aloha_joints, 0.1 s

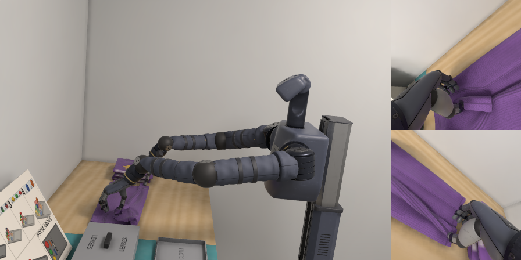R joints 65 44 -68 81 50 -60 38, 672 -267 830, 0 1 -100, 100 2 0, 32, tips 15 23 124, 22 71 125, 4 70 125, -12 71 122, -27 72 109. L joints 82 14 -93 56 56 -57 56, 733 73 836, 0 0 -100, -100 -2 0, 32, tips 15 -23 124, 21 -70 126, 4 -70 125, -13 -70 121, -27 -72 109. Torso joints 627. Base. Camera 464 1725 1536, -1 -98 -21, -100 -1 9
[1.424, 0.237, -1.621, 0.986, 0.973, -0.996, 0.971, 0.33, 0.015, -0.023, 0.124, 0.021, -0.070, 0.126, 0.004, -0.070, 0.125, -0.013, -0.070, 0.121, -0.027, -0.072, 0.109, 1.128, 0.771, -1.186, 1.420, 0.880, -1.048, 0.666, 0.33, 0.015, 0.023, 0.124, 0.022, 0.071, 0.125, 0.004, 0.070, 0.125, -0.012, 0.071, 0.122, -0.027, 0.072, 0.109, 0.627, 0.000, 0.000, 0.000]

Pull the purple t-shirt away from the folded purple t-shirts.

[1.421, 0.205, -1.614, 0.916, 0.981, -0.980, 0.933, 0.33, 0.015, -0.023, 0.124, 0.021, -0.070, 0.126, 0.004, -0.070, 0.125, -0.013, -0.071, 0.121, -0.027, -0.072, 0.109, 1.142, 0.739, -1.189, 1.374, 0.870, -1.054, 0.657, 0.33, 0.015, 0.023, 0.124, 0.021, 0.070, 0.125, 0.004, 0.071, 0.125, -0.012, 0.071, 0.122, -0.028, 0.073, 0.109, 0.627, 0.000, 0.000, -0.001]
